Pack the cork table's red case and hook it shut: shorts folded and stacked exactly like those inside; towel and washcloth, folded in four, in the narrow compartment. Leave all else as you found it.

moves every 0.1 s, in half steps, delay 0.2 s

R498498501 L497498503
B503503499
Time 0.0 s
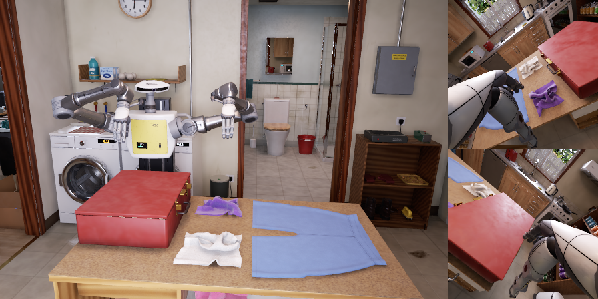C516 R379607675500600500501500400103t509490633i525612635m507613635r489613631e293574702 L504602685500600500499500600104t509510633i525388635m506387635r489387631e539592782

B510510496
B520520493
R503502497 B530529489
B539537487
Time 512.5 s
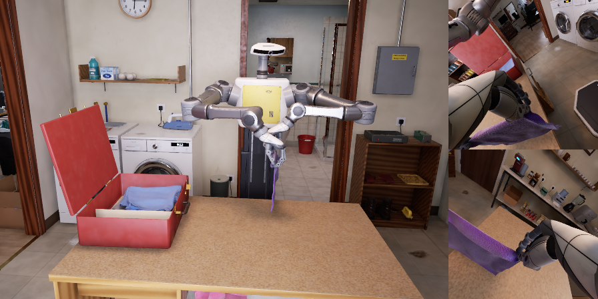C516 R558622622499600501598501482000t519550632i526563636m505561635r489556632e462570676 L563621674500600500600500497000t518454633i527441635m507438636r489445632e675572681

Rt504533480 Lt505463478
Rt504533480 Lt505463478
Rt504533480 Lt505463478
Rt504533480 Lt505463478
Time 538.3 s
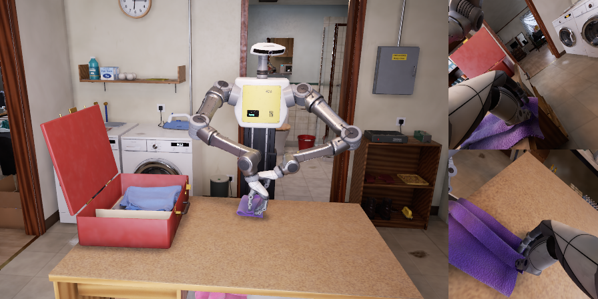C516 R537677623467594505593534484015t516535634i525567635m507567635r489567632e470592679 L545677676469595503595531491016t516465635i525433635m507433635r488433631e664606687

Rt500497500i500502500m500502500r500502500 Lt500503500i500497500m500497500r500498500
hold
Li500498500m500498500
Rt500500499
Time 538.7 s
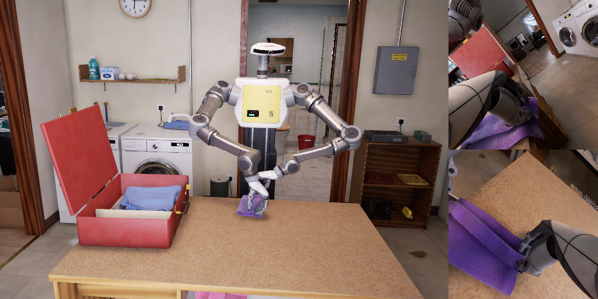C516 R537677623467594505593534484019t516533634i525568635m507568635r489569631e470592679 L545677676469595503595531491020t516468635i525431635m507431635r488430631e664606687

Rt500498500i500503500m500503500r500503500 Lt500502500i500498500m500498500r500497500
R499498504 L499496504
R499498504502498501500 Lr500498500
hold
R499496502500500500500t500497500i500502500m500502500r500502500 Lt500503500i500497500m500497500r500498500
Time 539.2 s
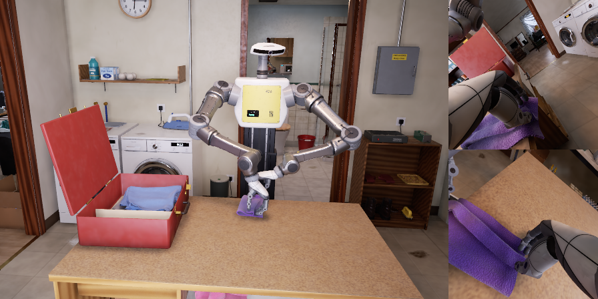C516 R537677623466594505593534484026t515530634i525572635m507572635r489573632e470592679 L545677676469595503595531491026t515470634i525428635m507428635r488427631e664606687

hold
L498498501i500498500m500498500
hold
Rt500498500i500502500m500503500r500502500 Lt500502500i500498500m500498500r500498500
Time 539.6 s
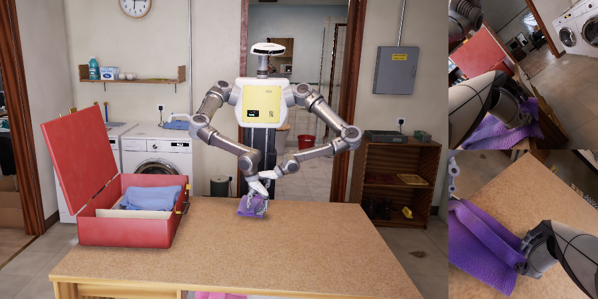C516 R537677623466594506593534484030t515527634i525574635m507574635r489575632e471592679 L545677676469595503595531491031t515473634i525425635m507425635r488425631e664606687

Rt500498500
Ri500502500m500502500 Lt500502500
Ri500501500m500499500 Lt500501500
R506498502t500499500i500501500m500500499r500501500 L505498504499500498500t500501500r500499500
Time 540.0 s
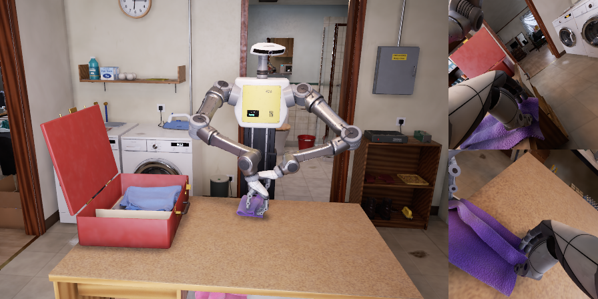C516 R537677623466594506593534484034t514526634i525576635m507577635r489577632e471592679 L545677675469595503595531491034t514474634i525424635m507424635r488423632e664606687

R514496502499500498500m500500499 L514496502
R520496501499500496500t500499500m500501500 L521496500499500496500t500501500i500499500m500499500
R523496500499500496500 L521496500
R521496500499500496500t500499500i500501500m500501501r500501500 L520496501499500496500t500501500r500499500
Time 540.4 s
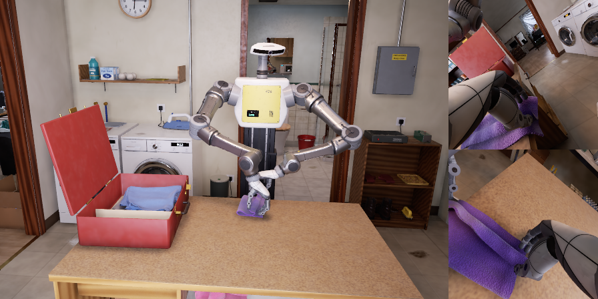C516 R539677623468594506593533484036t514525634i525577636m507577635r489578632e472593679 L548677675471596503595529490036t514475634i525423635m507423635r488422632e666605687

R521494500499500496500 L521496500499500496500
R520496501499500496500t500499500m500501500 L521496500t500501500i500499500m500499500
R520496501499500496500 L521496500501500496500
R520496501499500496500t500499500i500501500r500501500 L521496500499500496500t500501500r500499500
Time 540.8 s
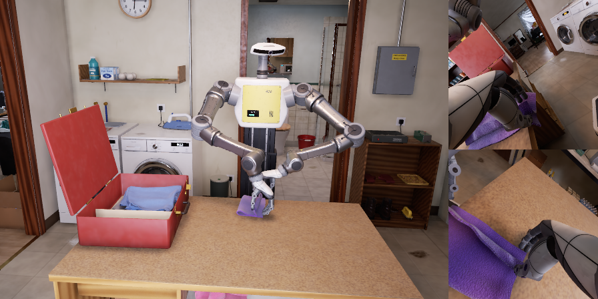C516 R544676622470595505594530484037t514524634i525578636m507578636r489578632e474593678 L553676675473596503596527490037t514476634i525422635m507422635r488422632e669602688

R521494500499500496500i500501500 L518496501499500496500
R514486502497500495500t500499500i500501500m500501500r500501500 L516488502500500494500t500501500i500499500m500499500r500499500
R504474501498500493500 L510476503500500492500
R495468503498500491500t500498500i500501500m500502500r500501500 L503468503499500489500t500502500i500498500m500498500r500499500
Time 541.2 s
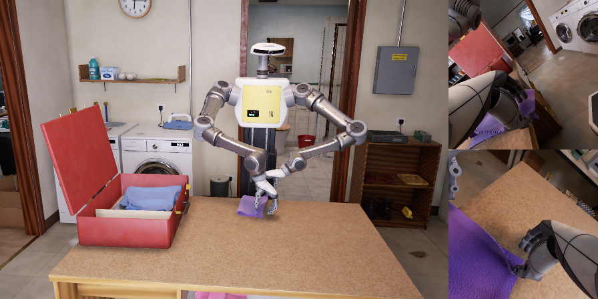C516 R549675622473596505595527484039t514523634i525579636m507579635r489579632e476594678 L557675674476597502597524491039t514477634i525421635m507421635r488421632e671598688

R495466503499500489500t500499500i500500499m499500500 L499466502499500489500t500501500i500499500m499500500
R493466502499500489500t500498500i500502500m500501500r500502500 L502464501499500489500t500502500i500499500m500499500r500498500
R495464503499500489500t500499500i500501500r500501500 L504464501499500489500t500501500r500499500
R495464503499500489500t500498500i500502500m500502500r500502500 L503466503498500491500t500502500i500499500m500498500r500498500
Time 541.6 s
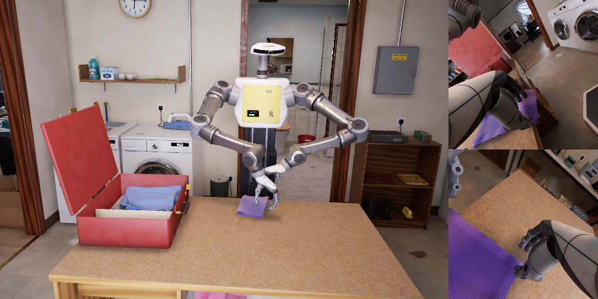C516 R548670622479598504596521484041t514522634i525579635m506580635r489580632e472592679 L558670674482598502598518490042t514478634i525420635m506420635r488420632e672596687

R495466503498500491500i500501500e479486502 L501466502498500491500i500499500
R497474503498500493500 L501476502500500494500
L499486502
L499496502501500498500
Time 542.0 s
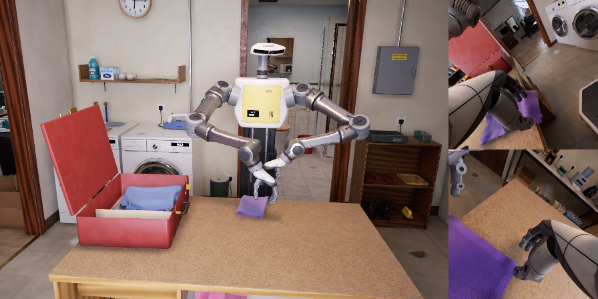C516 R548663622486599502598514484045t514520634i525581635m506582635r489582632e466590679 L559663674489599501599511491045t514480634i525419635m506418635r488418632e672591684

hold
hold
R480488511501504498500 L495500509499490502500
R461478520500508494500 L492500514499478504500t500501500i500498500m500499500r500499500
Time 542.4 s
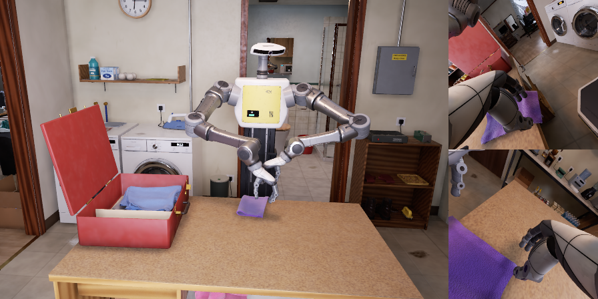C516 R548662622486599502598514484045t514520634i525582635m506582635r489582632e466590679 L559662674490599501599510491045t514480634i525419635m506418635r488418632e672590684

R451474526498510493500 L488502520498472506500
R453474526498510493500 L488500520496470505500t500501500m500499500
R456474523498510493500 L489502518496470505500t500501500m500499500
R454474523500510494500m500499500r500499500 L491502516498470506500t500502500i500499500m500499500r501499500
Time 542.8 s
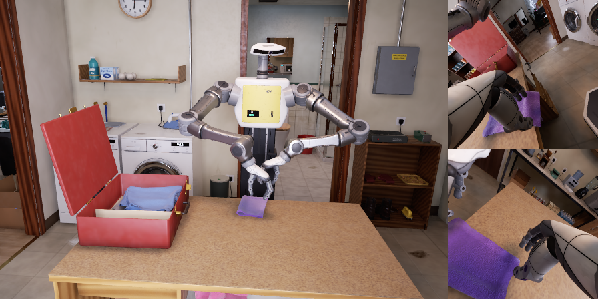C516 R540658626490600502597510477045t514520634i525582635m506582635r489582632e454589684 L558663677487599498599513508047t513481634i525417635m506417635r488417632e674603693

R454476523500510494500 L491502516498470508500m500499500
R456474523498510493500 L491502516496470505500i500499500m500499500r500498500
R456474525498510493500 L491500518496472505500m500499500
R454474525500508494500t500501500i500499500 L489500518496472505500t500501500i500499500m500499500
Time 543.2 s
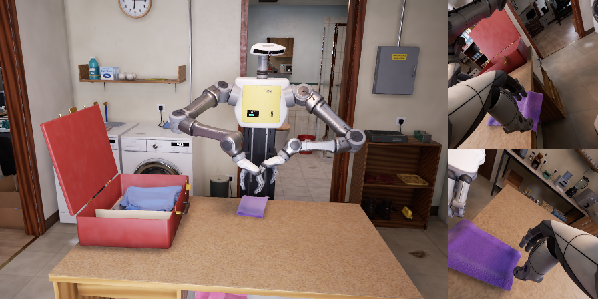C516 R531653630495600501595505470045t514520634i525582635m506581635r489582632e442587691 L556663679483598494594518529050t513482634i525416635m506416635r489416632e674617706

R454476525500508492500 L491502518496472505500
R456476523498510493500e455484535 L491502516496470505500t500501500i500499500m500499500r500499500
R458478526498510493500 L491504516498470506500t500501500i500499500
R458478530500510494500 L489506516496470505500t500501500i500499500m500499500r500499500
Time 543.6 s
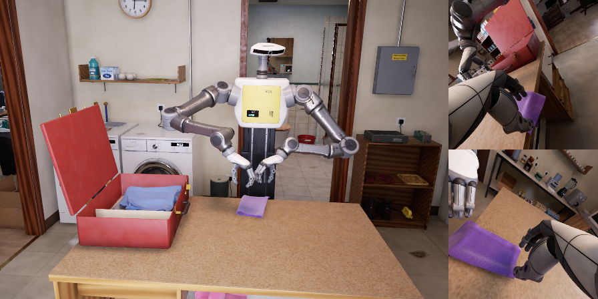C516 R522648634500600499593499464044t514521634i525581635m506581635r489582632e432585699 L554663682481598489586522547052t513483634i525415635m506415635r488414632e670630719

R459482536500508494500 L488510513492472506500t500501500i500499500m500499500
R460484541499508496500 L489514511490474508500t500501500i500499500m500499500r500499500
R461490545499508498500 L489518509488476507500t500501500i500499500m500499500r500499500
R462492548499508498500 L488520507485474508500t500501500i500499500m500499500r500499500
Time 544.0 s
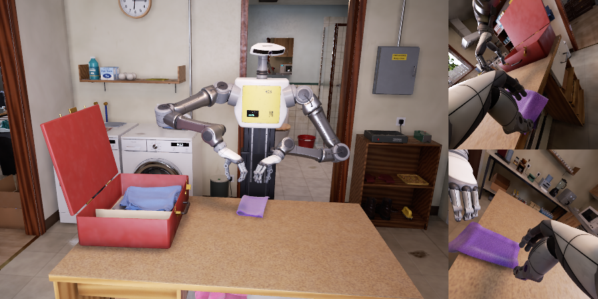C516 R513644641505600498591495458043t514521634i525581635m506581635r489582632e423582709 L552665684479596481573528562054t513484634i525414635m506414635r488414632e663641734

R462492548499506498500 L488522505485474508500t500502500i500499500m500499500r500499500
R462490548499506498500 L490522508485474508500i500499500m500499500r500499500e454530585
R464492548499506498500 L490520508486474506500i500499500m500499500r500499500e452524582
R464492548499508498500 L488522507488474507500t500501500i500498500m500499500r500498500
